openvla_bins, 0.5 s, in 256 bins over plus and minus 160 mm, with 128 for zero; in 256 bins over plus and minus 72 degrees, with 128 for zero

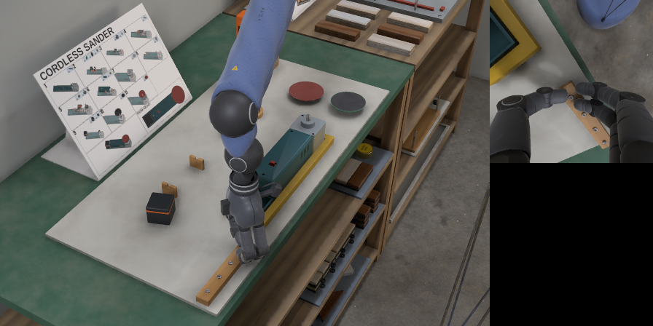R -1 187 1559, 0 78 63, 39 58 -72, 9, tips 0 -16 159, 15 15 160, -15 15 160. Base. Camera 1158, 0 -77 -63

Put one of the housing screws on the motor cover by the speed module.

128 127 127 128 128 128 15 128 128 128 128 128 128 128 128 128 128 128 128
